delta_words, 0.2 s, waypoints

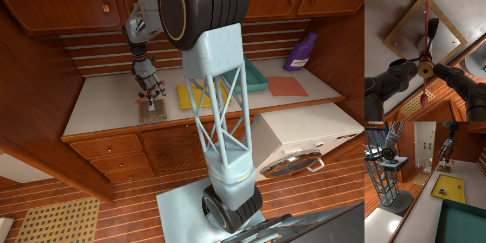R -197 511 660, 1 100 0, 80 -1 -60, 21, tips 0 -23 175, 30 95 176, 0 21 178, -30 94 176. Base. Camera 1592, 0 77 64, 100 0 0

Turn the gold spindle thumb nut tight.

R up 2 tipaway 0 close 1t500499500i500500500m500499499r500500500 B500500500
